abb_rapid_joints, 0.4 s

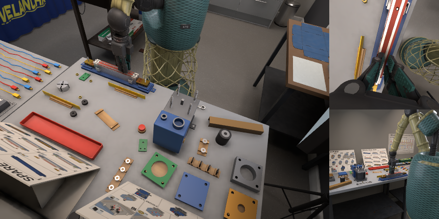R joints 160 -2 -23 136 20 -28 85, 479 -372 78, 0 0 -100, -82 57 0, 12. Torso joints 550. Base. Camera 1212 -364 668, -60 18 -78, 19 98 8
MoveAbsJ [160.4,-2.1,-23.5,136.2,20.1,-28.1,85.2], vmax, fine, tool0;
g_MoveTo 12.0;
Set_torso [550.5];
Set_base [0.0,0.0,0.0];

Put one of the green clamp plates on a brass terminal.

MoveAbsJ [160.7,-2.4,-22.1,129.1,16.1,-35.2,81.1], vmax, fine, tool0;
g_MoveTo 36.0;
